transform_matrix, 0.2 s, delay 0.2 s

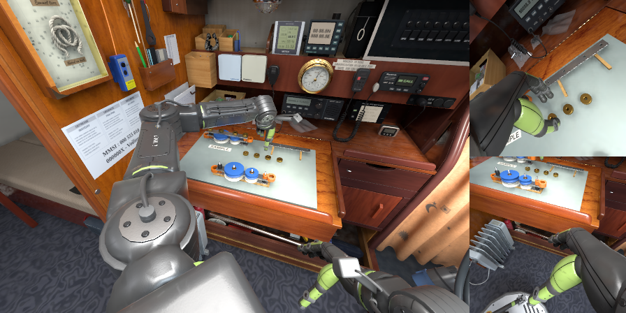R 282 141 63, -42 30 -86, 73 67 -12, 96, tips 15 -12 123, 21 106 124, 4 106 125, -13 107 122, -28 104 102. L 499 550 93, 0 1 -100, -75 -67 0, 37, tips 15 -20 125, 23 -72 125, 6 -72 125, -10 -40 66, -22 -39 59. Base. Head 59 38. Camera 65 78 529, 40 67 -62, 86 -51 0
right matrix: -0.539 0.732 -0.418 0.282 0.678 0.671 0.301 0.141 0.500 -0.121 -0.857 0.063; gripper: 0.096; thumb: 0.015 -0.012 0.123; index: 0.021 0.106 0.124; middle: 0.004 0.106 0.125; ring: -0.013 0.107 0.122; little: -0.028 0.104 0.102
left matrix: 0.666 -0.746 0.000 0.499 -0.746 -0.666 0.007 0.550 -0.006 -0.005 -1.000 0.093; gripper: 0.037; thumb: 0.015 -0.020 0.125; index: 0.023 -0.072 0.125; middle: 0.006 -0.072 0.125; ring: -0.010 -0.040 0.066; little: -0.022 -0.039 0.059
base: 0.000 0.000 0.000
head: 1.037 0.672

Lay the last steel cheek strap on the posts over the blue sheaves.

right matrix: -0.538 0.731 -0.419 0.282 0.678 0.671 0.301 0.141 0.501 -0.122 -0.857 0.063
left matrix: 0.666 -0.746 -0.001 0.595 -0.746 -0.666 0.006 0.559 -0.006 -0.003 -1.000 0.074; gripper: 0.031; thumb: 0.015 -0.023 0.125; index: 0.023 -0.070 0.125; middle: 0.006 -0.070 0.125; ring: -0.010 -0.041 0.066; little: -0.021 -0.039 0.058
